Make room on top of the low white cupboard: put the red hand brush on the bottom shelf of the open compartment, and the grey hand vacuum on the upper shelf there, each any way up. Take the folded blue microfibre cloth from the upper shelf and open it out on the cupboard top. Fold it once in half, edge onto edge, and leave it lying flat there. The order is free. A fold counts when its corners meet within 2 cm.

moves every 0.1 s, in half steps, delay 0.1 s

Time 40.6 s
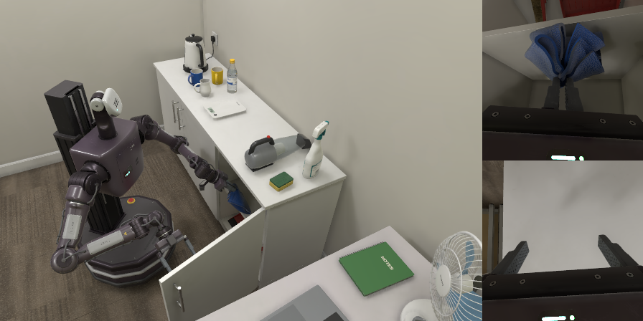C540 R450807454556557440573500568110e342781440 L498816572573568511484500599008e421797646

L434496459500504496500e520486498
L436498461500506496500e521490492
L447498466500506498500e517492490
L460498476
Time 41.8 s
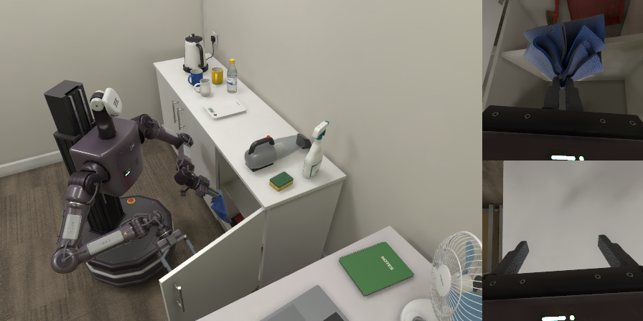C540 R450806454556558440573500568110e342781440 L480814561575566508489500599008e426792645

R498464502e502466500 L500466502e500464500
R500458502e502464502 L500458500e500462498
R500452500e502468504 L500450500e498464496
R498450500e499470506 L498450500e498466496
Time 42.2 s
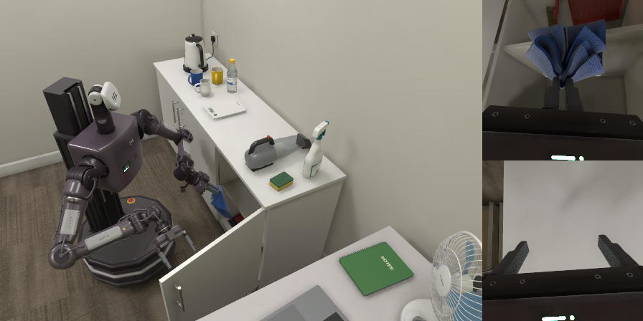C540 R450798455556557440573500568110e342773440 L480806561575566508489500599008e426785645

R498456502e500466504 L498456502e498464498
R500458502e502462502 L500458502e500460500
R500456500e502460500 L500458502e500458500
R498456500e502460500 L500458500e500458500
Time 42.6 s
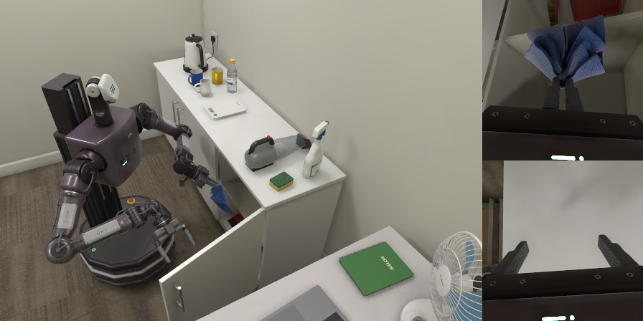C540 R450788455556558440573500568110e342765441 L480796561575566508489500599008e426776645

R498458500e502462500 L498458500e500460498
R498460502e502462500 L498460502e500462498
R500462502e502464500 L498462502e500462500
R500462500e502464502 L500462502e500460500
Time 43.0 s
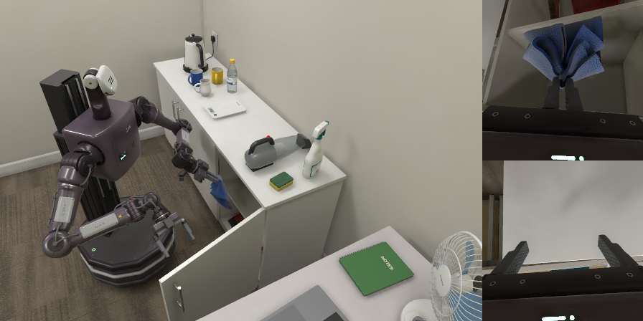C540 R450778454556558440573500568110e342754441 L480786561575566508489500599008e426765645

R498458500e502464502 L500458500e500460498
R498458502e502462502 L500458500e500462498
R498460502e502462500 L498460500e500462498
R500462502e502462500 L498462502e500462500
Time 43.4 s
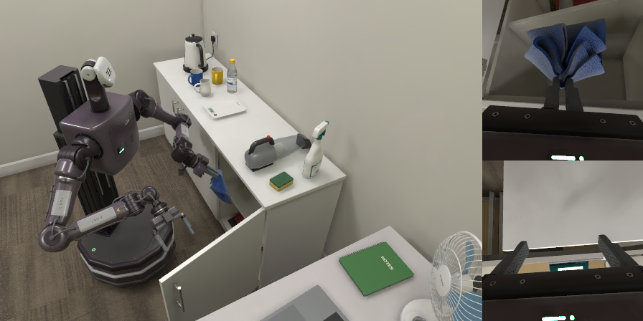C540 R450770454556558440573500568110e342747441 L480778561575566508489500599008e426759644

R500462502e502462502 L500462502e500460500
R498458500e502462502 L500458502e500460500
R498458500e502464502 L498458502e500462498
R498458502e502466502 L498458500e500462498
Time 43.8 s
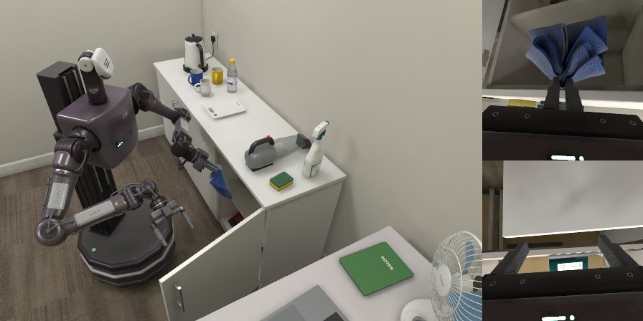C540 R450761454556558440573500568110e342738441 L480770561575566508489500599008e426750645

R498460502e502464502 L498460500e500462498
R500460502e502464502 L498460502e500462498
R500458502e502464502 L498460502e500462498
R498458500e502462500 L500460502e500460498
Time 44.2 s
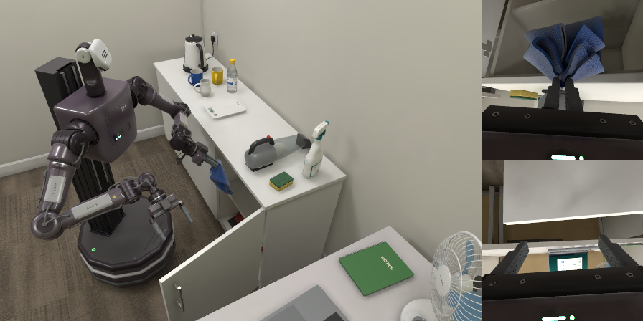C540 R450753454556558440573500568110e342730441 L480761561575566508489500599008e426741645

R498460500e502462500 L500462502e500460500
R498460502e502462500 L500460500e500460498
R498458502e502462502 L498456500e500462498
R498458502e502464502 L498458502e500462498
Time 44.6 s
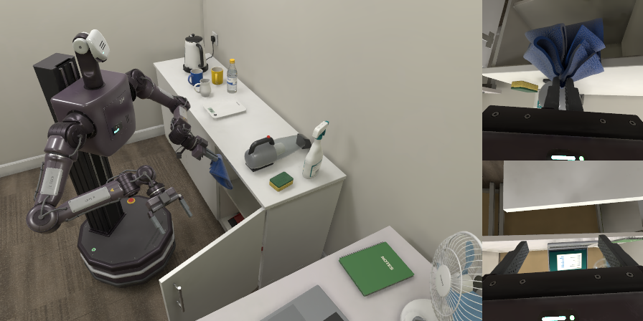C540 R450744454556558440573500568110e342721441 L480752561575566508489500599008e426732645

R500462502e502464502 L498462502e500462500
R500462502e502462500 L498462502e500460500
R498464500e502458498 L498466502e502458500
R498472500e502458496 L500472500e502460500
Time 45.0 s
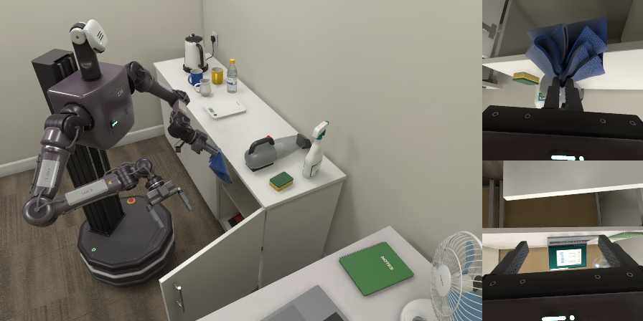C540 R450735454556557440573500568110e342712441 L480743561575566508489500599008e426723645

R498482502e502472498 L500480500e502474500
R500488502e502490502 L498488502e500488500
R500494502e502504502 Le498500500
Re502506502
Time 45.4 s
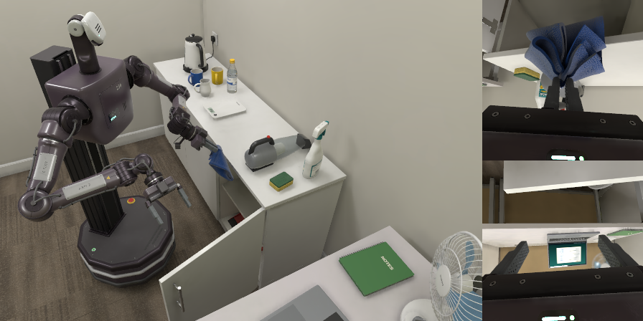C540 R450731454556557440573500568110e342705440 L480739561575566508489500599008e426717645

hold
hold
hold
hold
